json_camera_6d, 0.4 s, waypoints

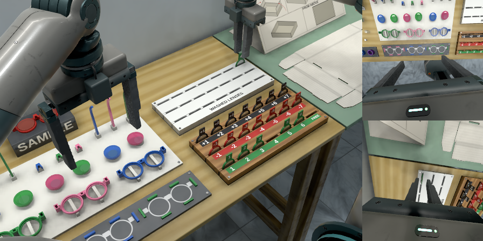R 191 -220 1235, 5 72 70, 57 55 -61, 26. L -139 35 699, 5 71 70, 75 -49 45, 128. Base. Camera 771, -5 -71 -70
{"right": {"position": [0.191, -0.220, 1.235], "rotation": [0.819, -0.427, 0.384, 0.572, 0.551, -0.607], "gripper": 0.026}, "left": {"position": [-0.139, 0.035, 0.699], "rotation": [-0.662, -0.501, 0.557, 0.748, -0.490, 0.448], "gripper": 0.128}, "base": [0.000, 0.000, 0.000]}

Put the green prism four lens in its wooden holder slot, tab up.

{"right": {"position": [0.192, -0.210, 1.247], "rotation": [0.818, -0.431, 0.381, 0.573, 0.556, -0.602], "gripper": 0.026}, "left": {"position": [-0.139, 0.035, 0.698], "rotation": [-0.662, -0.501, 0.557, 0.748, -0.492, 0.447], "gripper": 0.128}, "base": [0.000, 0.000, 0.000]}
